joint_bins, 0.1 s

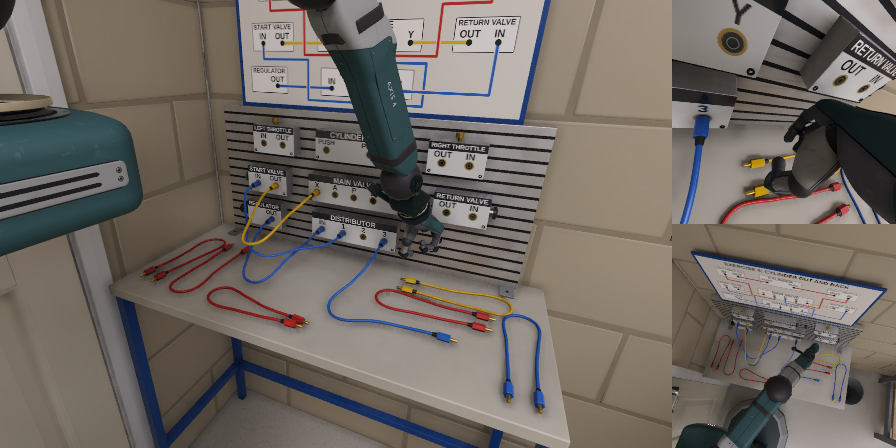R joints 22 75 77 -7 16, 669 -222 77, 5 16 -99, 82 -57 -5, 15, tips 17 26 106, 17 68 107, 6 43 74. Torso joints 787. Camera -61 -391 466, 82 42 -39, 47 -88 2

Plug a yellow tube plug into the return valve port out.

127 136 121 127 128 39 128 128 128 128 128 128 128 128 128 128
